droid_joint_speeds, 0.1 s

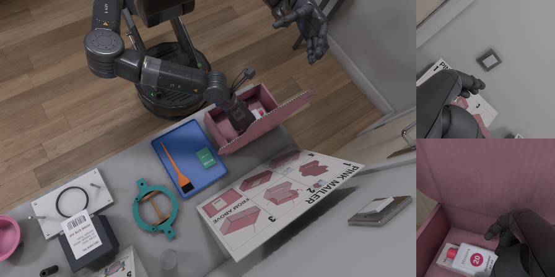R joints 112 27 -107 82 88 -38 73, 644 -4 81, -10 55 -83, 99 2 -11, 39, tips 15 10 124, 15 83 125, 6 44 74, -10 40 66, -21 39 60. L joints 76 25 -27 109 40 -58 113, 606 51 403, 34 -94 6, -94 -34 0, 96, tips 15 12 123, 21 -106 124, 4 -106 125, -13 -107 122, -28 -104 102. Torso joints 165. Base. Camera 822 -371 851, -22 23 -95, 50 86 9

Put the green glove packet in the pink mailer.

[0.35, 0.18, -0.06, 0.31, -0.19, -0.39, 0.66, 0.60, 0.000, 0.000, 0.000, 0.000, 0.000, 0.000, 0.000, 0.000, 0.000, 0.000, 0.000, 0.000, 0.000, 0.000, 0.000, 0.00, 0.00, 0.00, -0.01, 0.00, 0.00, 0.00, 0.00, 0.000, 0.000, 0.000, 0.000, 0.000, 0.000, 0.000, 0.000, 0.000, 0.000, 0.000, 0.000, 0.000, 0.000, 0.000, -0.001, 0.000, 0.000, 0.00]
